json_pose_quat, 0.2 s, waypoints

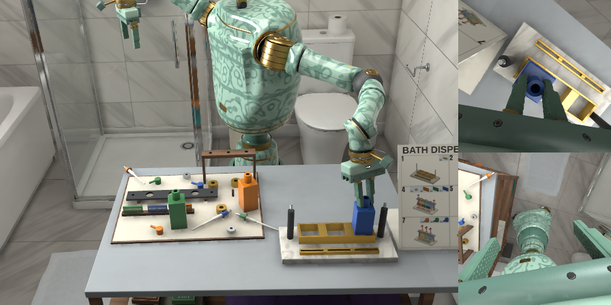R 443 -118 419, -1 0 -100, 0 -100 0, 110. L 101 766 150, 2 27 -96, 99 -10 0, 23. Base. Camera 945 1614 1032, -38 -76 -53, -88 47 -3
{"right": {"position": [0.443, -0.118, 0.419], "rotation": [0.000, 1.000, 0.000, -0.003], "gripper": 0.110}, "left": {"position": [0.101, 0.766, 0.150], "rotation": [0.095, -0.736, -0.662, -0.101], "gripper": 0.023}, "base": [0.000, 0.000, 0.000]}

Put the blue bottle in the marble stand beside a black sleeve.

{"left": {"position": [0.100, 0.766, 0.146], "gripper": 0.013}}
